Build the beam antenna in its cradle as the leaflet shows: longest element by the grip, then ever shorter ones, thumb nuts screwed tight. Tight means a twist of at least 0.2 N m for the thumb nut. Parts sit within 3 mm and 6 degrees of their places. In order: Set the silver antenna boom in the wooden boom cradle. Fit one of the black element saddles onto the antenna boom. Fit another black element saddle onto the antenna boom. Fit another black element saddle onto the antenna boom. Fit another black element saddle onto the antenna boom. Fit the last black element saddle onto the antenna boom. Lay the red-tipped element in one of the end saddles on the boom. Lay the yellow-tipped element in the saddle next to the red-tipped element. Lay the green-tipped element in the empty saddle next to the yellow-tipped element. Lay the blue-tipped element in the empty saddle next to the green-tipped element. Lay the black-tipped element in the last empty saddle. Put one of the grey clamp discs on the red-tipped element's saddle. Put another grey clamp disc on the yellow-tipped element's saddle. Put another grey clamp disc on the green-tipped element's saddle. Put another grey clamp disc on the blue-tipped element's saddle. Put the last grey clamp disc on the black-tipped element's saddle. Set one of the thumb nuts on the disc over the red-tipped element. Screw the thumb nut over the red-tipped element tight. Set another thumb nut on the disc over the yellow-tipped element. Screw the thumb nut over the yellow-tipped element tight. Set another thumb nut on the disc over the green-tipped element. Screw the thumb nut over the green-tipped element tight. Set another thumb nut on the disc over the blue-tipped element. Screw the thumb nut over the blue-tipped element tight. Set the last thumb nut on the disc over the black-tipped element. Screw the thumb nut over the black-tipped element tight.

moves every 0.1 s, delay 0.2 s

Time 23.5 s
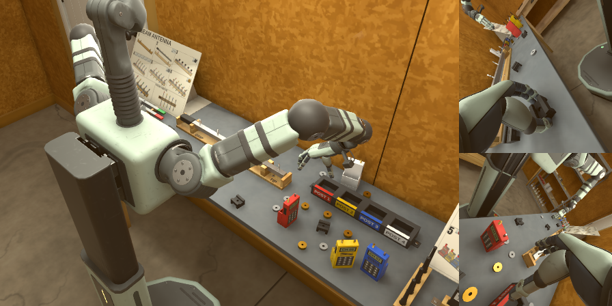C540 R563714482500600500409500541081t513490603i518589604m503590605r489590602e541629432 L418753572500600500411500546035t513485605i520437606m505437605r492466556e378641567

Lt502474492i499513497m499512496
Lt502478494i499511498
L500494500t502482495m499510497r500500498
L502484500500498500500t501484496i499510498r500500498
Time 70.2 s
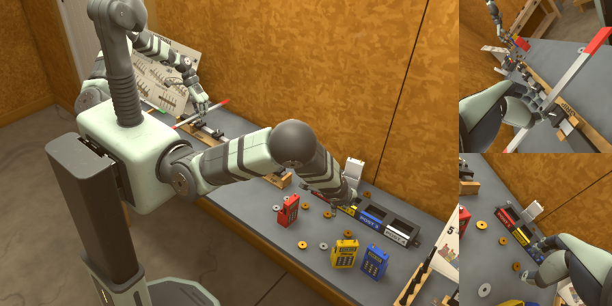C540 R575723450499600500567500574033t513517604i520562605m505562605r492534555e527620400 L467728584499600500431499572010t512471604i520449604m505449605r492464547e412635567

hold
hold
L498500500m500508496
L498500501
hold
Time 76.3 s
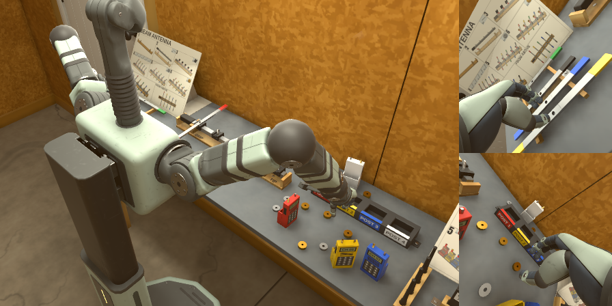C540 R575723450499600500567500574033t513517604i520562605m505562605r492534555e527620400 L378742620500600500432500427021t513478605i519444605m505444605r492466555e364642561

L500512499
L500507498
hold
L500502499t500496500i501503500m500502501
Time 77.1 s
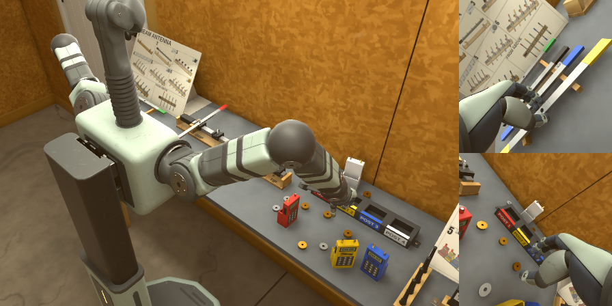C540 R575723451499600500567500574033t513517604i520562605m505562605r492534555e528620401 L378750620500600501432501427014t513474605i520447605m505449605r492466555e363647562

Lt501483493i499507497m500506496r500500497
Lt501486495i499506498m500506497
Lt501485495i499507498m499507497
Lt501482493i498509497m499509496r500500498
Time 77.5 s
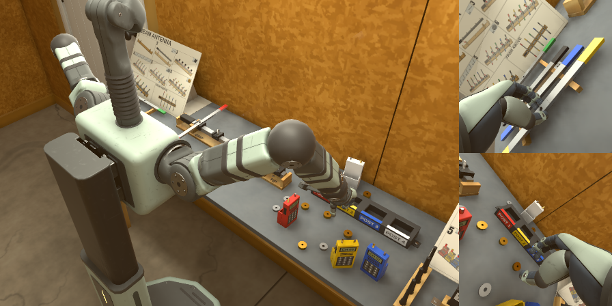C540 R575723451499600500567500574033t513517604i520562605m505562605r492534555e528620400 L378750620500600501432501427009t513471604i520449605m506449604r492466553e363647562

L500495499r500500498
L500484499i499509497r500500498
L503474497500502500500t501483494m500508497r500500498
L508471493500504500500
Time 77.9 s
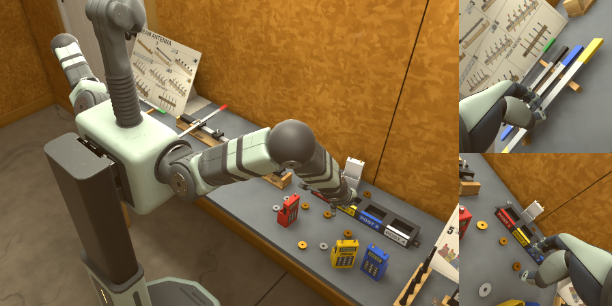C540 R575723451500600500567500574033t513517604i520562605m505562605r492534555e527620400 L378747620500600500432500427009t513471604i519449605m505450604r492466551e364644562

L518473485500509500500t501484494i499508498r500499498
L530475477500515500500t501486495i499507498
L537476473500518500500t501487495i499506498m499507497r500499498e518473494
L539477471500519500500t501489496i499505498e518475493
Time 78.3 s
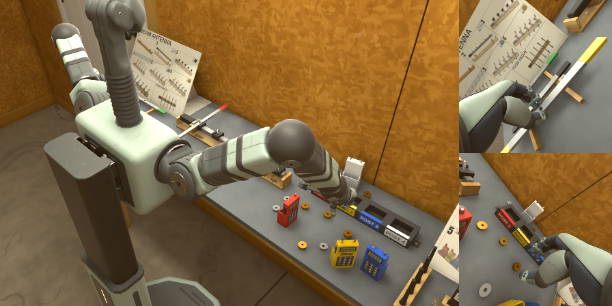C540 R575723451500600500567500574033t513517604i520562605m505562605r492534555e527620400 L384737615500600500425500434009t513471604i520449605m505449605r492466549e370633560

L540477471500520500500t500490497m500506498r500499499
L539477471500520500500
L539477472500520500500r500499499
L539477471499520500500t501489496
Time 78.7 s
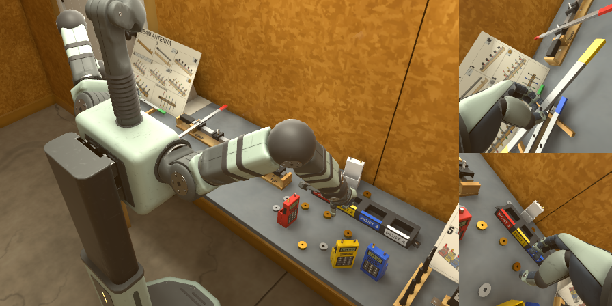C540 R575723451500600500567500574033t513517604i520562605m505562605r492534555e528620400 L403726601500600501407500463010t513472604i520449605m506450605r492465547e379622556

L539479471499520500500
L541481473500520499500
L544487475500520499500
L546497478499520500500
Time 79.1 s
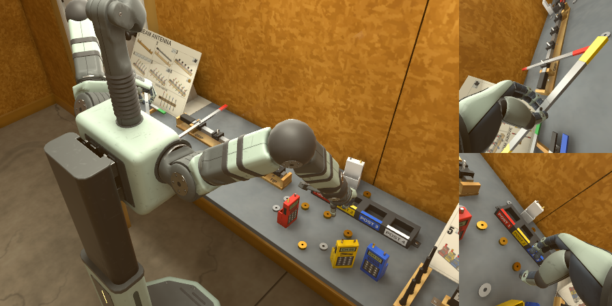C540 R575723451500600500567500574033t513517604i520562605m505562605r492534555e528620400 L419717590499600501401499489010t513472604i520449605m506450605r492464546e390613552

L548505481499520500500
L548510484500519500500t501488496m499507497
L548512485500519500500
L548512484500519499500
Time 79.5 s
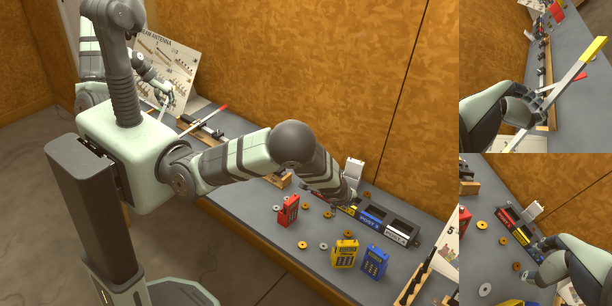C540 R575723451499600500567500574033t513517604i520562605m505562605r492534555e528620400 L443718580499600501403499524010t513472604i520449605m506450605r492464546e404615553

L548511484500519499500
L548511485500518500500
L548511484500518500500
L547511484500519499500
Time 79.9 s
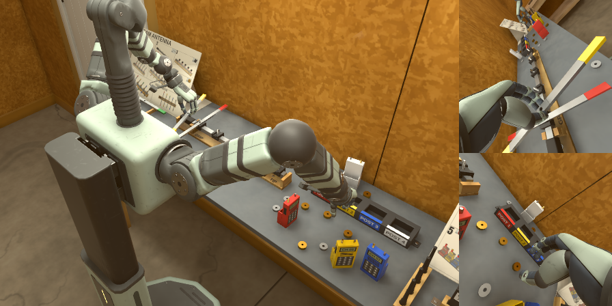C540 R575723450499600500567500574033t513517604i520562605m505562605r492534555e527620400 L462723574499600500412499548010t513472604i520449605m505450605r492464546e419622556

L541510487500516499500
L531508490500512499500
L518504493500508499500
L506501497
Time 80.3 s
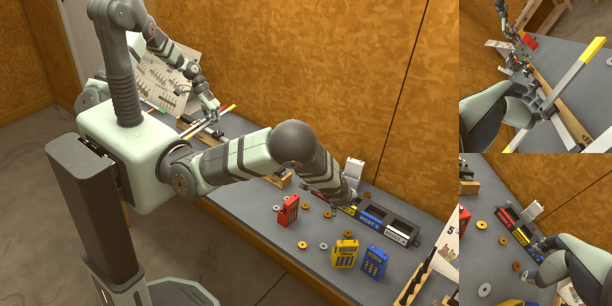C540 R575723450499600500567500574033t513517604i520562605m505562605r492534555e527620400 L484728567499600500429499570010t513472604i520449605m505450605r492464546e432631557

hold
hold
hold
hold
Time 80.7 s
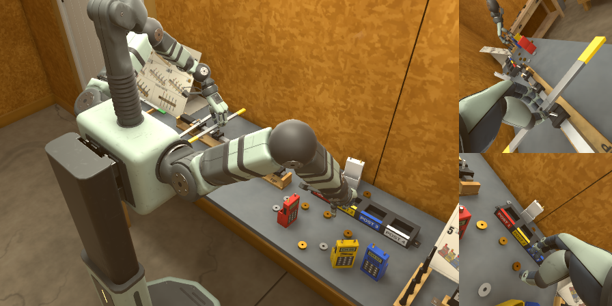C540 R575723450499600500567500574033t513517604i520562605m505562605r492534555e527620400 L486729567500600500431500572010t513472604i520449605m505450605r492464546e434632557

L498502501500499498500
L497505502500499497500
L497507501
L498508500500500499500
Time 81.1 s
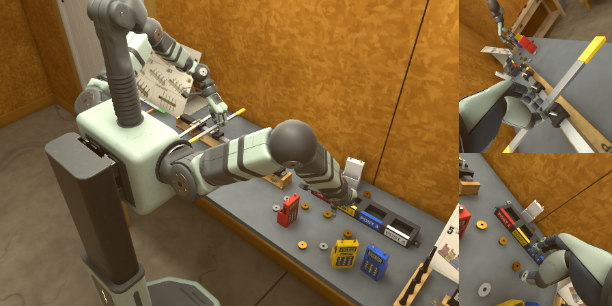C540 R575723450499600500567500574033t513517604i520562605m505562605r492534555e527620400 L486730567502600500430501572010t513472604i520449605m505450605r492464546e433633557

L499508500
L499506500
L499506499
L498508500
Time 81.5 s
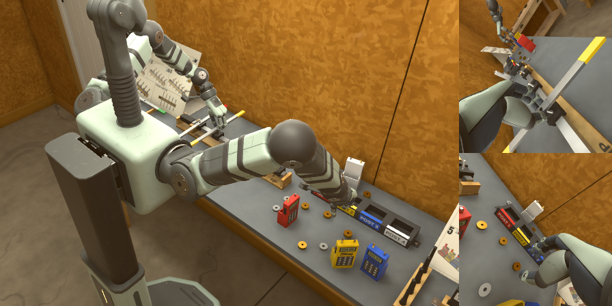C540 R575723450499600500567500574033t513517604i520562605m505562605r492534555e527620400 L486733567503600500430502572010t513472604i520449605m505450605r492464546e434636558

L498508500
L499507500
hold
hold
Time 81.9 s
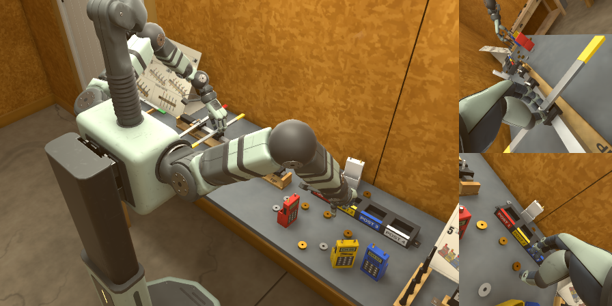C540 R575723450499600500567500574033t513517604i520562605m505562605r492534555e527620400 L486737567503600500430502572010t513472604i520449605m505450605r492464546e434638559

hold
Lt500494498i500502499m500504498
Lt500499500i500500501m500501500
Lt500501500i500499500m500499500
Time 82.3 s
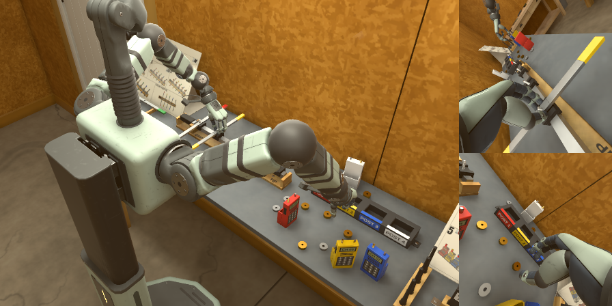C540 R575723450499600500567500574033t513517604i520562605m505562605r492534555e527620400 L486737567503600500430502572010t513472604i520449605m505450605r492464546e435638559

L498499500
Lt500501500i500499500m500499500
Lt500501500i500499500m500499500
Lt500503500i500497500m500497500
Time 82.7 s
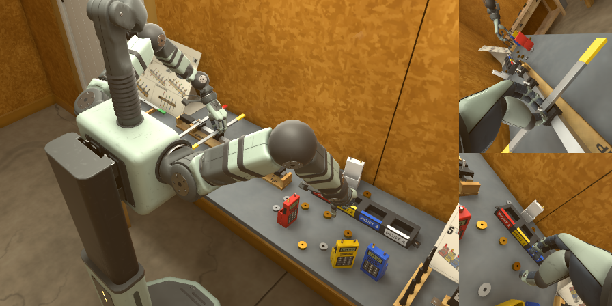C540 R575723450499600500567500574033t513517604i520562605m505562605r492534555e527620400 L486737567503600500430502572013t513473604i520447605m505448605r492464546e435638559

L499497500i500499500
L498488500
L496479501500499500500i500499500m500498500r500501504
L486480510500493500500t500501500r500502505
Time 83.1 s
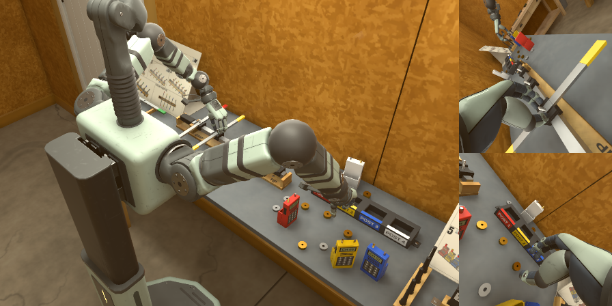C540 R575723450499600500567500574033t513517604i520562605m505562605r492534555e527620400 L485733567503600500430502572018t513476604i520446605m505445605r492464547e434637559

L475486520500487500500r500502507
L466491528500483500500i500499500
L461493533500480500500t500501500r500500504
L460494533499479500500
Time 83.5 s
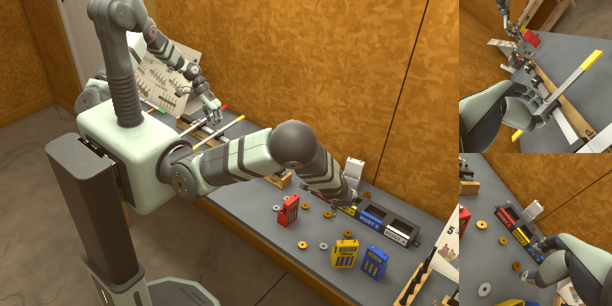C540 R575723450499600500567500574033t513517604i520562605m505562605r492534555e527620400 L476728575503600501419502558020t513476604i520445605m505444605r492466553e425630560

L460495533500479501500i500499500
L461497533500480501500i500500501
L462498533500480500500
L461499533500479500500i500501500
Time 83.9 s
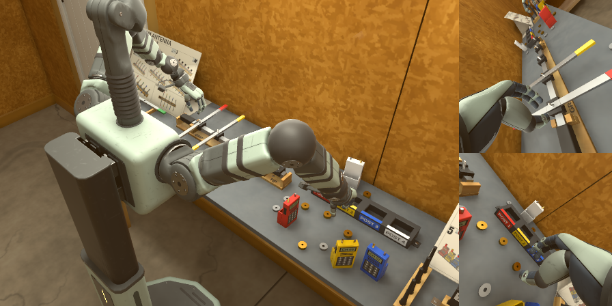C540 R575723450499600500567500574033t513517604i520562605m505562605r492534555e527620400 L459726591502600501405501530021t513477604i520444605m505444605r492466555e411627562

L460499533500479501500
L460500533500479501500
L461500533500479500500
L461500533500479500500
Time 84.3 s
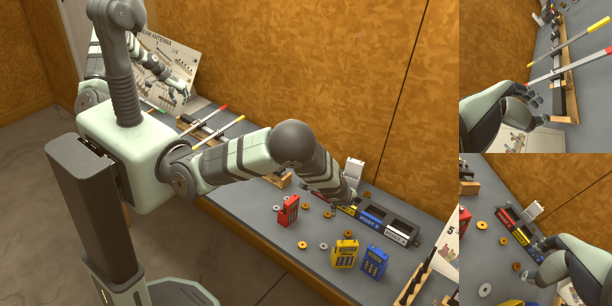C540 R575723451499600500567500574033t513517604i520562605m505562605r492534555e527620400 L442726606501600501400501498020t513477604i520445605m505444605r492466555e399628564

L461500533500479501500
L461502533500480501500e477510503
L461506532500480500500e478514504
L463511531500480500500
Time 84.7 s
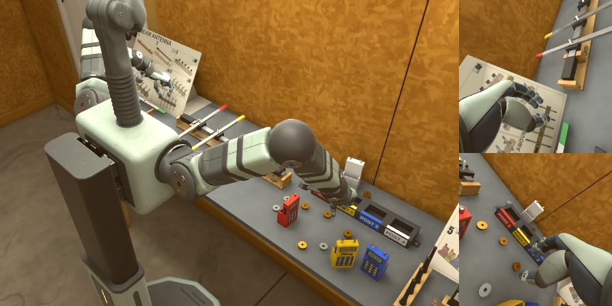C540 R575723450499600500567500574033t513517604i520562605m505562605r492534555e528620400 L422727623500600500407500462020t513477604i520445605m505444605r492466555e388632565

L463516531500480501500
L465517530501481500500
L466517529501482500500
L473513523500486500500
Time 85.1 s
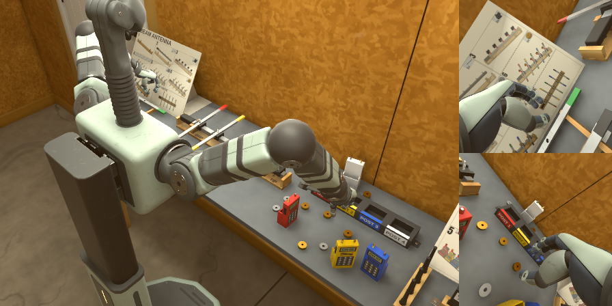C540 R575723451499600500567500574033t513517604i520562605m505562605r492534555e528620400 L408733635500600500421500439020t513477604i520445605m505444605r492466555e382641568

L480509515500490500500
L490504507501494500500
hold
L500499498
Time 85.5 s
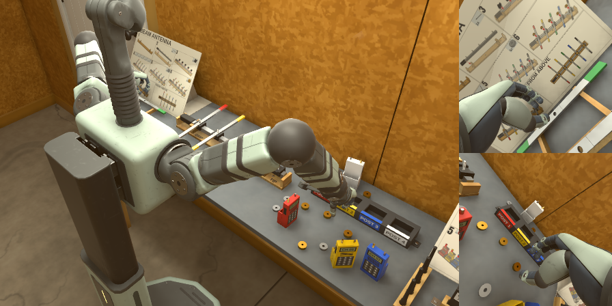C540 R575723451500600500567500574033t513517604i520562605m505562605r492534555e528620400 L399738643500600500432500427020t513477604i520445605m505444605r492466555e379649570

L500499498
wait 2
L501499499
L501499498
L501499498
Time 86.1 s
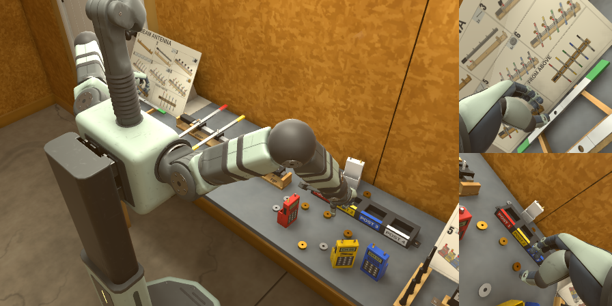C540 R575723451500600500567500574033t513517604i520562605m505562605r492534555e528620400 L399738643500600501432501427020t513477604i520445605m505444605r492466555e379649570

hold
hold
hold
L499510499
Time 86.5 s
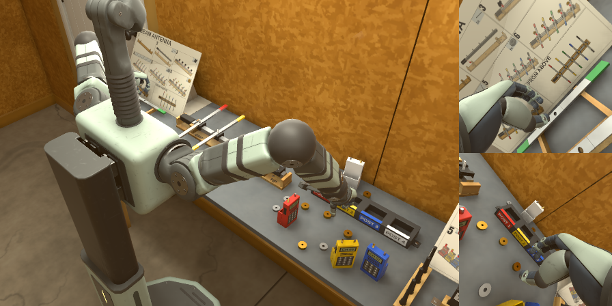C540 R575723451500600500567500574033t513517604i520562605m505562605r492534555e528620400 L400738643500600500432500427020t513477604i520445605m505444605r492466555e379648570

L500520500499500501500
L499522500
L499519500500500500500
L499514500
